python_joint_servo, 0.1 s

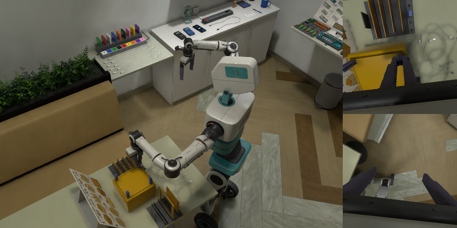R joints 125 40 -110 82 -65 97 -142, 500 -259 392, 0 0 -100, 0 -100 0, 128. L joints 107 83 -108 100 -88 89 -5, 399 478 213, 1 0 -100, -37 -93 0, 15. Torso joints 391. Base. Camera -399 1376 1906, 37 -59 -72, -84 -55 2
right.servo_j([2.187, 0.705, -1.925, 1.426, -1.127, 1.702, -2.475])
right.gripper.move(0.128)
left.servo_j([1.866, 1.450, -1.877, 1.754, -1.540, 1.548, -0.079])
left.gripper.move(0.015)
torso.move(0.391)
base.move(0.000, 0.000, 0.000)

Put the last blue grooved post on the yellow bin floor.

right.servo_j([2.187, 0.706, -1.925, 1.427, -1.127, 1.701, -2.474])
left.servo_j([1.862, 1.451, -1.878, 1.755, -1.542, 1.541, -0.079])
left.gripper.move(0.000)
